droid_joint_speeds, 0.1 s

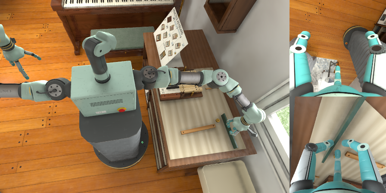R joints 98 93 103 55 53 86 -79, -215 -751 73, 0 0 -100, 4 100 0, 26, tips 0 -21 147, 18 10 146, -18 10 146. L joints 129 89 -101 122 -135 150 -75, 289 453 301, 0 0 -100, 64 -77 0, 142, tips 0 82 147, 71 -41 147, -71 -41 147. Torso joints 336. Base. Camera -415 -82 1082, 46 -13 -88, -18 -98 5

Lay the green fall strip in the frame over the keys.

[0.15, 0.06, 0.07, -0.04, -0.07, -0.21, 0.11, 0.81, 0.000, 0.000, 0.000, 0.000, 0.000, 0.000, 0.000, 0.000, 0.000, 0.00, 0.00, 0.00, -0.01, 0.00, 0.00, 0.00, 0.00, 0.000, 0.000, 0.000, 0.000, 0.000, 0.000, 0.000, 0.000, 0.000, 0.000, 0.000, 0.000, 0.00]
